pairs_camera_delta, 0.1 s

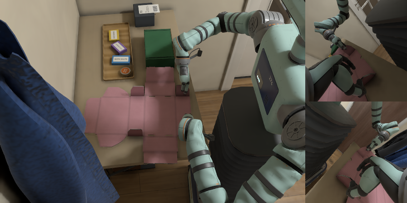R 140 -56 1236, 1 63 78, -1 78 -63, 20, tips 13 17 90, 14 63 91, 5 36 63. L 137 112 1111, 0 56 83, -1 83 -56, 20, tips 13 -17 89, 14 -63 91, 5 -37 62. Base. Camera 1881, -1 -59 -80

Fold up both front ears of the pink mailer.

R: position x=-1 y=+13 z=-11 rotation rx=+3.0 ry=+0.1 rz=-0.1 grip=-1 thumb thumb_x=+0 thumb_y=+2 thumb_z=+0 index index_x=+0 index_y=+0 index_z=+0 middle middle_x=+0 middle_y=+0 middle_z=+0 | L: position x=-1 y=-15 z=+12 rotation rx=-3.0 ry=+0.1 rz=+0.0 grip=-1 thumb thumb_x=-1 thumb_y=-1 thumb_z=+2 index index_x=+0 index_y=+0 index_z=+0 middle middle_x=+0 middle_y=+0 middle_z=+0 | base forward=+0 left=+0 turn_left=+0.0
